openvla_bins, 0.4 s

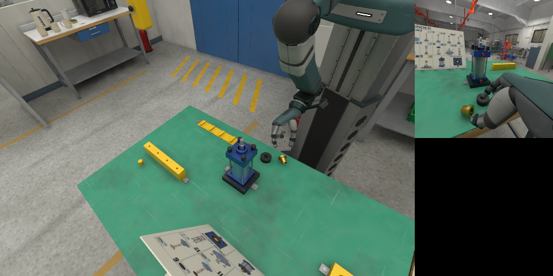R 289 23 747, 3 99 14, -99 4 -10, 28, tips 15 17 125, 15 77 126, 7 43 75. Base. Camera 645, -11 -68 -72

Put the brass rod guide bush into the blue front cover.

128 157 134 121 126 124 74 128 128 128 128 128 128 128 128 128 128 128 128
